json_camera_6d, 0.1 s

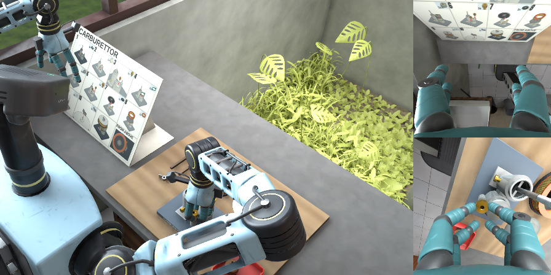R -16 197 1171, -4 72 69, 31 -65 70, 17, tips 18 -17 130, 19 17 131, -19 13 130, -19 -12 130. L -426 -192 1306, -4 72 69, 73 49 -48, 112, tips 19 66 131, 19 -66 131, -19 -66 131, -19 66 131. Base. Camera 1054, 4 -72 -69
{"right": {"position": [-0.016, 0.197, 1.171], "rotation": [-0.951, -0.239, 0.196, 0.307, -0.646, 0.699], "gripper": 0.017, "thumb": [0.018, -0.017, 0.130], "index": [0.019, 0.017, 0.131], "middle": [-0.019, 0.013, 0.130], "ring": [-0.019, -0.012, 0.130]}, "left": {"position": [-0.426, -0.192, 1.306], "rotation": [0.686, -0.480, 0.548, 0.727, 0.494, -0.477], "gripper": 0.112, "thumb": [0.019, 0.066, 0.131], "index": [0.019, -0.066, 0.131], "middle": [-0.019, -0.066, 0.131], "ring": [-0.019, 0.066, 0.131]}, "base": [0.000, 0.000, 0.000]}

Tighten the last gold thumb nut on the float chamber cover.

{"right": {"position": [-0.022, 0.204, 1.163], "rotation": [-0.606, -0.566, 0.559, 0.795, -0.395, 0.461], "gripper": 0.001, "thumb": [0.018, -0.006, 0.126], "index": [0.019, -0.004, 0.123], "middle": [-0.019, -0.003, 0.123], "ring": [-0.019, 0.003, 0.123]}, "left": {"position": [-0.425, -0.192, 1.306], "rotation": [0.686, -0.480, 0.547, 0.727, 0.495, -0.476], "gripper": 0.112, "thumb": [0.019, 0.066, 0.131], "index": [0.019, -0.066, 0.131], "middle": [-0.019, -0.066, 0.131], "ring": [-0.019, 0.066, 0.131]}, "base": [0.000, 0.000, 0.000]}
